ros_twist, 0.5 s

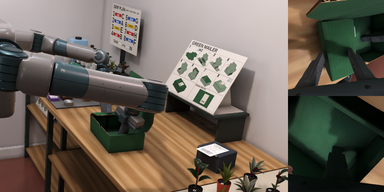R 590 36 15, -10 30 -95, 29 -90 -31, 0. L 605 215 89, -3 -50 -87, -6 -86 50, 59. Base. Camera -158 -1354 721, 50 82 -29, 87 -49 11

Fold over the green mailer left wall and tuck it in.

right_twist: {linear: {x: 0.000, y: 0.000, z: 0.000}, angular: {x: 0.00, y: 0.00, z: 0.00}}
right_gripper: {position: 0.000}
left_twist: {linear: {x: -0.004, y: -0.012, z: -0.027}, angular: {x: 0.43, y: -0.09, z: 0.01}}
left_gripper: {position: 0.044}
cmd_vel: {linear: {x: 0.000, y: 0.000}, angular: {z: 0.000}}
